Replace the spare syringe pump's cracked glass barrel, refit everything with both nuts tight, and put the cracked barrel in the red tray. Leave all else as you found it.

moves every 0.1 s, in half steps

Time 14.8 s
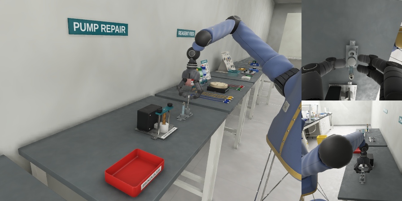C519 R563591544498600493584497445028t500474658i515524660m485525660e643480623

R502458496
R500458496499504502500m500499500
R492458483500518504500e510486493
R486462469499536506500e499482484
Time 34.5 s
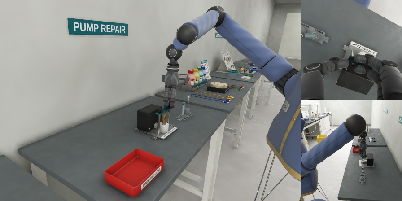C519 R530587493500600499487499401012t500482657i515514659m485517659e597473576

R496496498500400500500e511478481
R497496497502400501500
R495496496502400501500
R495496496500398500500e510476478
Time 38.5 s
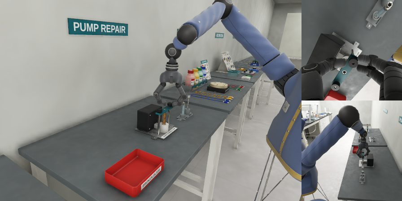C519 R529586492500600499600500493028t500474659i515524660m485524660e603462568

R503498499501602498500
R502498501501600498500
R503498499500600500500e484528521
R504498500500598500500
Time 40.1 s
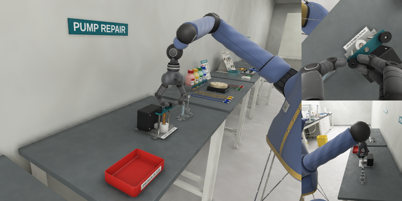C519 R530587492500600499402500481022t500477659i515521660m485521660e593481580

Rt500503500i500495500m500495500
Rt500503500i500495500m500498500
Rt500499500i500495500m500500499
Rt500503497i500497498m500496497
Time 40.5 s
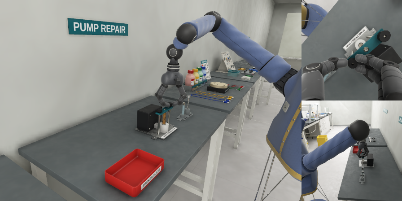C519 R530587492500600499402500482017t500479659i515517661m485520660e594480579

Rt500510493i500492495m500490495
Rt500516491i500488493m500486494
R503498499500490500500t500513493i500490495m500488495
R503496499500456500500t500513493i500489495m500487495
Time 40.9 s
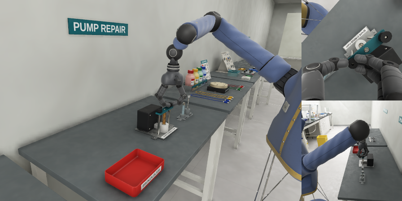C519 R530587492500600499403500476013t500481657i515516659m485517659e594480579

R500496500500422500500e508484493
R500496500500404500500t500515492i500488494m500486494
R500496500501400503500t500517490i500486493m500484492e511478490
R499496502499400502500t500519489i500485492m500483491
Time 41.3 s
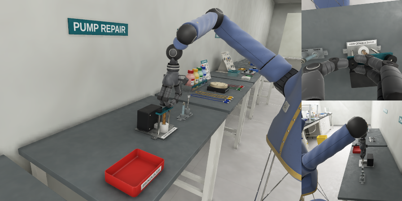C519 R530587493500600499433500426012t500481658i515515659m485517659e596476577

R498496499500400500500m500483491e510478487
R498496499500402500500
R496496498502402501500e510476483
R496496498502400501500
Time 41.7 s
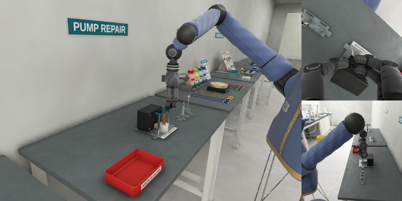C519 R530587493500600499499499400012t500482658i515515659m485517659e598471574

R497496497500400500500e511476481
R497496497500400500500
R497496497499400502500e514476480
R498496495499398502500
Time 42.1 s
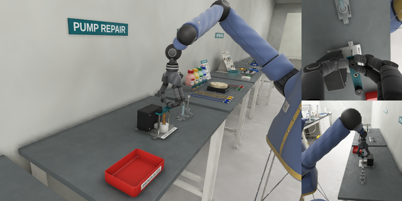C519 R529587493500600499573499432012t500482658i515515659m485517660e601465570

R498496495500396500500
R498496495502396501500e511474472
R499496493501396503500
R499496493499396502500e513472471
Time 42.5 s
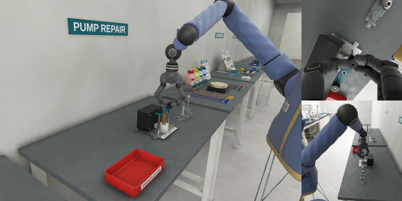C519 R529587492500600499600500501012t500482658i515515659m485517660e604460565

R501496494500396500500
R502496492502398501500
R503496493500398500500e514474469
R503496493499396502500e518472466
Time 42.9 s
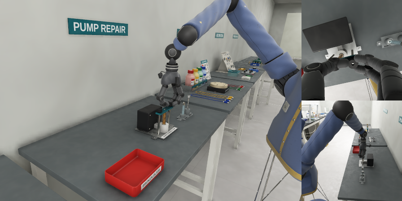C519 R529587492501600499572500569012t500482658i515515659m485517660e607454558

R503496495499394502500e518474466
R504494495499396502500
R504496495500396500500
R504496495502396501500
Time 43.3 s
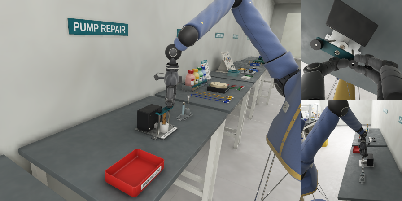C519 R529587491501600499505501600012t500482658i515515659m485517660e611448552

R505496498501396503500e518474462
R505496498499396502500t500512493i500490495m500488494
R504496500500398500500t500503499i500497499m500497499
R504496500500402500500t500499500i500501500m500501500
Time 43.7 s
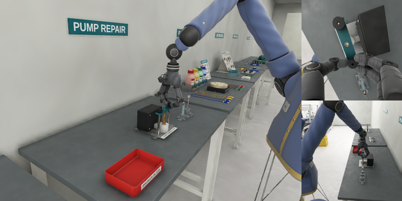C519 R530587491500600500435501576013t500481658i515515659m485518660e615443543

R504496500500436500500t500498500i500502500m500502500
Rt500497499i500503499m500503499e497506505
R503496499t500495499i500505499m500505499e490512522
R501494498500508500500t500495500i500507500m500505500e485518533
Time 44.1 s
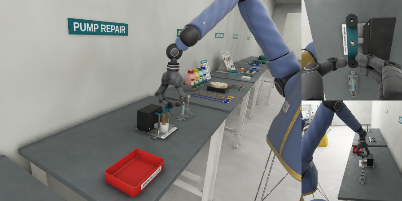C519 R530587492500600500422501563022t500477658i515520659m485522659e616442543

R502494496500542500500i500507500e477526545
R500498496500580500500t500499501i500504501m500501501
R499498497500600500500
R497498497500604500500i500499500
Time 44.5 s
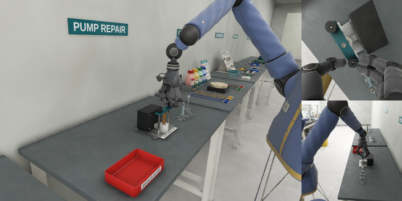C519 R530586492500600499469501595028t500475659i515525660m485524660e612447552

R498498495500604500500i500499500e475530530
R499498497501604498500
R499498497501604498500
R499498497500602500500e479530528
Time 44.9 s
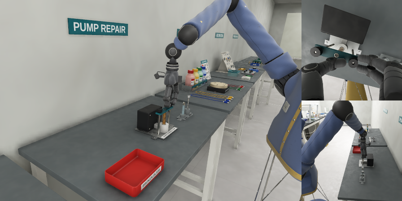C519 R529586491501600499542501591027t500475659i515524660m485524660e608454559

R500498500500604500500
R500498500500604500500
R500498500501604498500e478530523
R500498500501604498500
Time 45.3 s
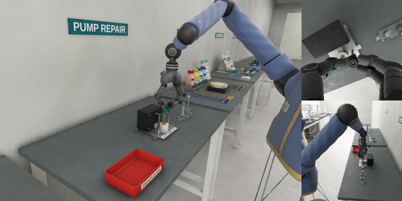C519 R529586492500600499593500537027t500475659i515524660m485524660e604459565

R501498498503604499500
R503498499500606500500e481532522
R502498501500604500500
R504498502501602498500
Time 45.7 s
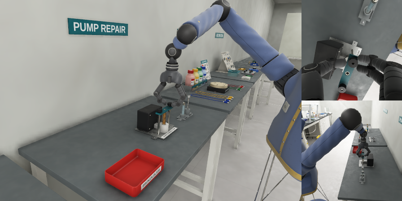C519 R529586492500600499592500462027t500475659i515524660m485524660e601465570

R503498499501600498500e483528518
R503498499500600500500
R504498500500600500500e485526517
R504498500501600498500
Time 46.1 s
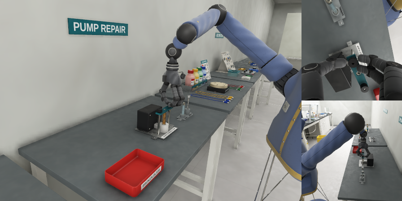C519 R529586493500600499544499410027t500475659i515524660m485524660e599471574

R503498497501600498500e485526513
R503498497500600500500
R505498498500598500500e487526514
R505498498501598498500
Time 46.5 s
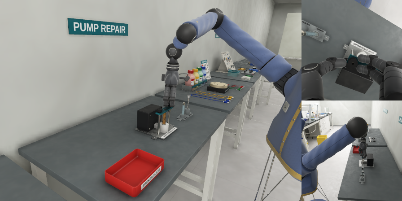C519 R530586493500600499473499404027t500475659i515524660m485524660e596476578

R504496495501598498500e487524509
R504498495500600500500
R504498495500600500500e489524510
R504500495501600498500
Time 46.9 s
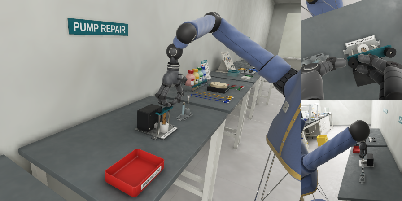C519 R530586493500600499416500446027t500475659i515524660m485524660e594480580

R503500495501596498500
R503500495500566500500e491518505
R502498496500528500500
hold
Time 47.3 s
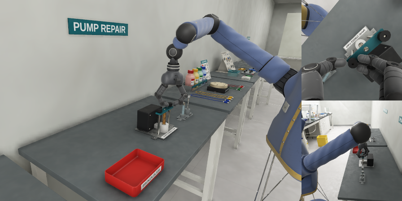C519 R530587492501600499401500483027t500475659i515524660m485524660e592483580

Rt500502500i500498501m500497500
Rt500505500i500495501m500494500e501496498
R501500498i500495500e506488496
Rt500504500i500494500m500494500e505490498
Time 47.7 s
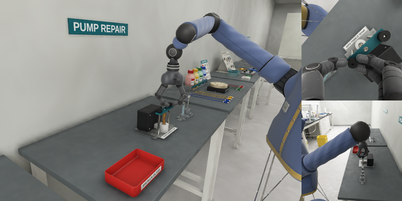C519 R530587492501600499402500483019t500479659i515520660m485520661e593482580

Rt500498500i500494500m500499500
Ri500495500m500500499
Rt500501498i500498498m500497498
Rt500511495i500492495m500490495
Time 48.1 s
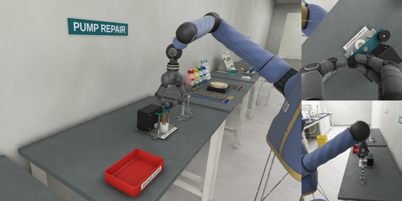C519 R530587492501600499402500483018t500477658i515517661m485519660e593481579

Rt500518490i500486492m500484492
Rt500520488i500484490m500482490
Rt500516491i500486492m500485492
Rt500513493i500488494m500487494
hold
Rt500514493i500487494
Rt500513493i500488494
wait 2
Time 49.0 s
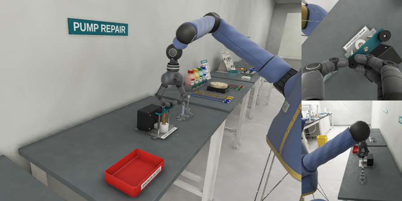C519 R530587492501600499402500483013t500481658i515516659m485516660e593481580

R503496499502460501500
R503496499501418503500e507486494
R500496500499400502500t500514492i500487493
R500496500500400500500t500516490i500485492m500485492e510480492
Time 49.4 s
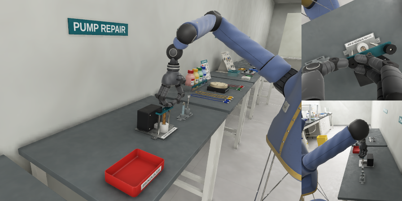C519 R530587493500600499420500440013t500481658i515516659m485516660e595479579

R500496500500402500500t500518489i500484491m500483491
R498496499502400501500t500519489i500483491e510476487
R498496499500400500500
R498496499500400500500e511478485
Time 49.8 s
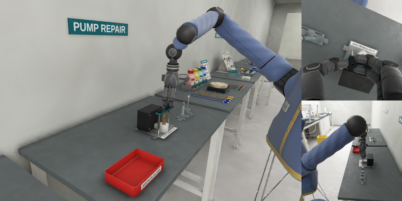C519 R530587493501600500481500402012t500481657i515516659m485516659e597474576

R498496499499400502500
R499496497501402503500e512476484
R497496497502400501500
R497496497500400500500e509476480
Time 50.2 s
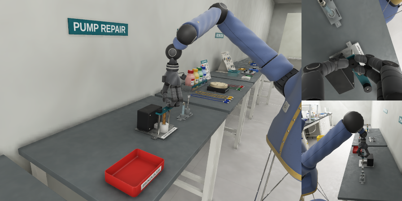C519 R529587493500600500551500414012t500482657i515516659m485516660e599468572

R498496495500400500500
R498496495499400502500e512476479
R498496495499400502500
R500496496499398502500
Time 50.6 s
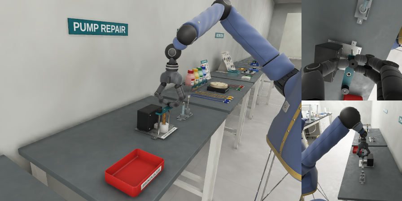C519 R529587492500600499595499470012t500482657i515516660m485516660e602463568

R501496494500396500500e513474473
R501496494502396501500
R501496494501396503500
R501496494499394502500e517474473
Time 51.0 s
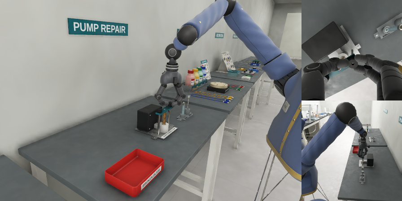C519 R529587492500600500590500544012t500482657i515516660m485516660e605457562

R503496495500396500500
R503496495500396500500
R503496495499394502500e516474470
R504496495499396502500
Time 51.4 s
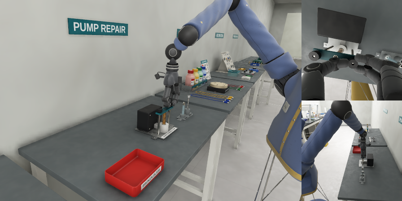C519 R529587491500600499535500594012t500482658i515516660m485516660e609451556

R503496497500394500500
R503498497500394500500
R503498497499396502500e519476465
R505498498499404502500
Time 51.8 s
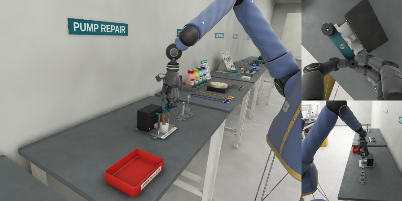C519 R530587491500600500468501595012t500482657i515516660m485516660e614445548

R503496499500436500500
hold
hold
Rm500482490
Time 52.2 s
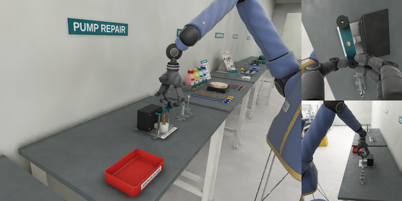C519 R530587492500600499436501577012t500482657i515516660m485516660e615443545

R502496496
R502488496e498504508
R503478497t500516490i500485492m500484491e499506517
R506474496500510500500e495512531
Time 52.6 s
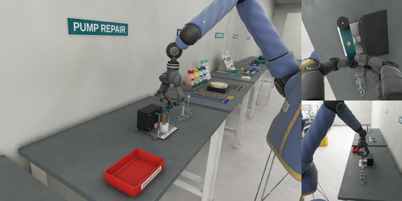C519 R530585491500600499436501577012t500482657i515516660m485516660e616444547

R510478492500524500500t500514492i500487493m500486492e484524545
R517492486500550500500t500512493i500488494m500487493e462552573
R526504481501572498500t500513493i500487494e452564575
R532514479501586498500t500516491i500486493m500485492e443580577
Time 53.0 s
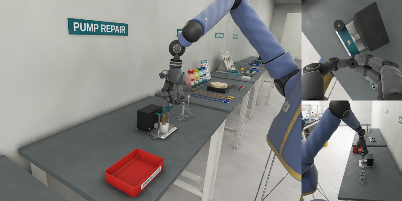C519 R533583489500600499465501594012t500481657i515516660m485516660e610452560

R536516475501588498500t500519489i500483491m500483490e440586569
R535522476501588498500e451570548
R532524477501588498500e466546522
R533528476501590498500e471536511
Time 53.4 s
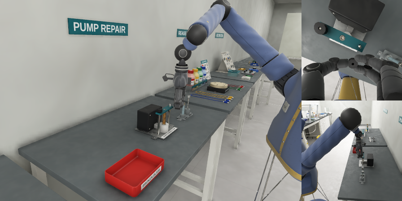C519 R540588485500600499529501596012t500482657i515516660m485516660e601465570

R533530476501588498500e471536511
R535536476501588498500e469540510
R534540478500590500500e470542508
R534546478500590500500e468544507
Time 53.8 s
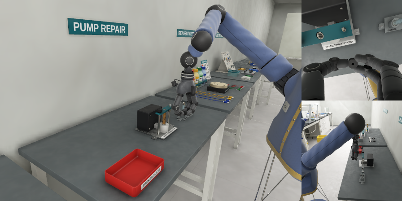C519 R546594481501600499575500566012t500482657i515516660m485516660e596473572

R532552477500586500500e465546504
R530558478501578498500e462550500
R524566482501564498500e461552498
R517562488500544500500
